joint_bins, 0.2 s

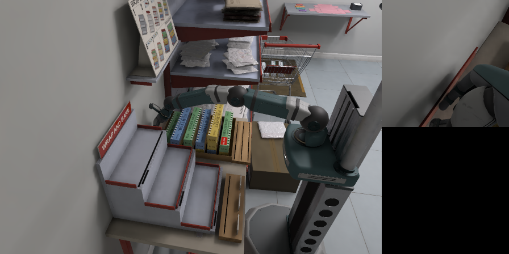R joints 9 77 38 39 83, 848 -94 899, 39 54 -75, 22 -84 -49, 8, tips 15 31 124, 15 64 126, 7 43 74. Torso joints 689. Base. Camera 407 986 1845, 15 -77 -62, -98 -19 -1

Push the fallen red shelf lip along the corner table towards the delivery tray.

128 121 149 105 122 20 128 128 128 128 128 128 128 128 128 128 128 128 128
